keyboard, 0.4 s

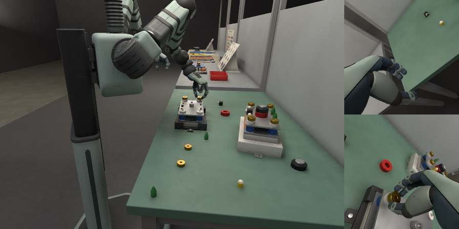R 136 301 1007, 0 100 -1, 87 0 -49, 22, tips 12 22 104, 21 56 105, 4 57 105, -8 36 47. L -63 232 1374, 1 100 0, -100 1 -3, 37, tips 12 -15 105, 20 -64 105, 5 -64 105, -8 -34 55. Base. Camera 1248, 0 37 93, 100 -1 0

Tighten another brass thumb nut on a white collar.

R> f1 s1 q39 z12 thumb 1 -7 0 index 0 7 0 middle 0 5 0 ring 0 -1 3
